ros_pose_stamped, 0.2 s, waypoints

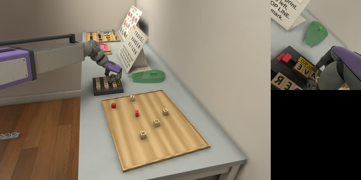R 752 358 864, -1 0 -100, 93 -36 -1, 8, tips 15 25 121, 16 62 122, 7 33 77, -8 29 70, -17 31 61. Base. Camera 329 -473 1385, 47 70 -53, 83 -55 1
pose: {position: {x: 0.7519, y: 0.3583, z: 0.8640}, orientation: {x: -0.823, y: -0.568, z: 0.005, w: 0.005}}
gripper: {position: 0.0076}
thumb: {thumb_x: 0.0150, thumb_y: 0.0249, thumb_z: 0.1215}
index: {index_x: 0.0163, index_y: 0.0620, index_z: 0.1217}
middle: {middle_x: 0.0069, middle_y: 0.0330, middle_z: 0.0770}
ring: {ring_x: -0.0080, ring_y: 0.0290, ring_z: 0.0701}
little: {little_x: -0.0169, little_y: 0.0309, little_z: 0.0613}
base: {forward: 0.0000, left: 0.0000, turn_left: 0.000}

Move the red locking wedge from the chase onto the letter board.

pose: {position: {x: 0.7508, y: 0.3634, z: 0.8767}, orientation: {x: -0.823, y: -0.568, z: 0.004, w: 0.004}}
gripper: {position: 0.0101}
thumb: {thumb_x: 0.0150, thumb_y: 0.0238, thumb_z: 0.1215}
index: {index_x: 0.0159, index_y: 0.0655, index_z: 0.1222}
middle: {middle_x: 0.0069, middle_y: 0.0340, middle_z: 0.0800}
ring: {ring_x: -0.0080, ring_y: 0.0295, ring_z: 0.0726}
little: {little_x: -0.0169, little_y: 0.0309, little_z: 0.0633}
